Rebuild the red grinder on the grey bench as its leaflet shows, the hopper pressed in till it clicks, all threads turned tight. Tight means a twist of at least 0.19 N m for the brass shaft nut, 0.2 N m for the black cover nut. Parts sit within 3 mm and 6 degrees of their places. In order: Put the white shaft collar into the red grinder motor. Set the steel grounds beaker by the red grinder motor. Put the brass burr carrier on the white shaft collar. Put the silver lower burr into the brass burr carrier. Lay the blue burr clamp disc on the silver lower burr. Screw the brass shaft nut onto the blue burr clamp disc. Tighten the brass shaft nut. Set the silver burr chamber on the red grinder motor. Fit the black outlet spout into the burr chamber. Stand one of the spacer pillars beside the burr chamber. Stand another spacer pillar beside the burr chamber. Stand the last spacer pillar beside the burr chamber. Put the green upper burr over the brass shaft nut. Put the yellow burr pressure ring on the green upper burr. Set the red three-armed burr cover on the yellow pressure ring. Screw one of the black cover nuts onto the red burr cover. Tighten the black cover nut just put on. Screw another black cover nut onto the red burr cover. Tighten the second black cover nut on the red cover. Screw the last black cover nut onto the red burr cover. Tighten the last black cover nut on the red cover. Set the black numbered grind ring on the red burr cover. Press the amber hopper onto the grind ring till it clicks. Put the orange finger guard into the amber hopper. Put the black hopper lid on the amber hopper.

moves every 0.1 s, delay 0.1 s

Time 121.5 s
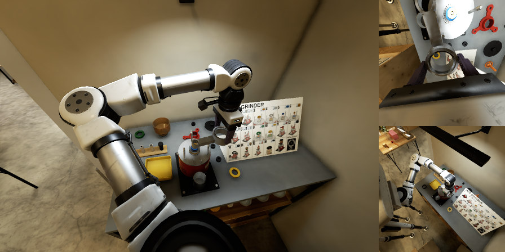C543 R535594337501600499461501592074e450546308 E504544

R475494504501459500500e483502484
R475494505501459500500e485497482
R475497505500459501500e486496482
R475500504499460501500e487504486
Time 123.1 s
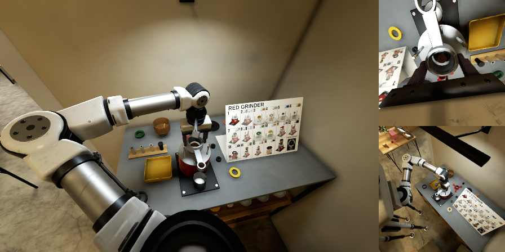C543 R511613341501600501402501481074e434550293 E504544

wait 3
R500501500
R500503501501500500500
R500505501
R500505500
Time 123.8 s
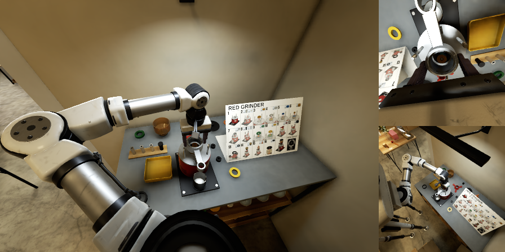C543 R511614342501600502402501481074e434551293 E504544

R500505499
R500505499
R500505500
R500505500
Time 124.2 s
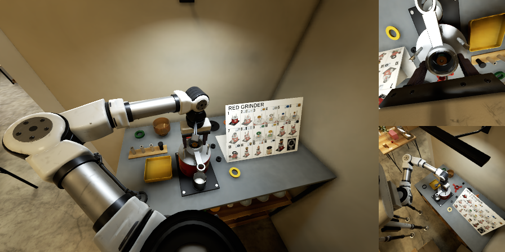C543 R511616342501600502402501481074e434552293 E504544

R500505500
R500505500
R500505500
R500505500
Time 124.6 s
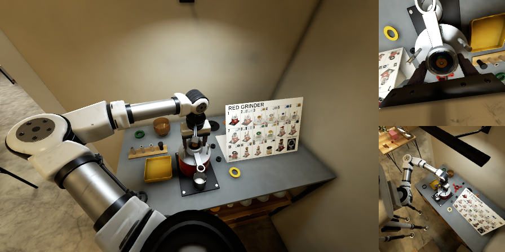C543 R511618342501600502402501481074e434553294 E504544

R500505500
R500505499
R500504499
R500501500
